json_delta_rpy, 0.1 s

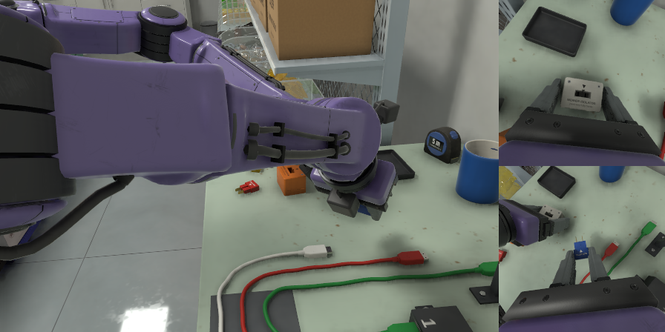R 650 0 88, 37 47 -80, 78 -63 0, 27. L 680 152 21, 60 15 -79, 24 -97 0, 76. Camera 469 -475 439, 2 87 -49, 100 -6 -6

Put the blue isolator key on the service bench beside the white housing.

{"right": {"grip": 0.00}, "left": {"position": {"x": -4.9, "y": -1.0, "z": 6.4}}}
